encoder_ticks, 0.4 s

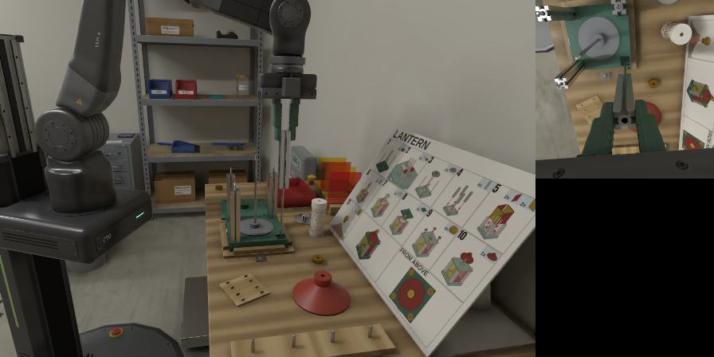R joints -12 28 79 -3 72 -102, 557 29 265, 2 -5 -100, 91 42 -1, 20. Torso joints 479. Base. Camera 688 -660 406, -22 92 -32, 97 24 3
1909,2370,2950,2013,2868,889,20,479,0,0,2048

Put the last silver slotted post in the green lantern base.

1929,2396,2960,2043,2837,860,11,479,0,0,2048
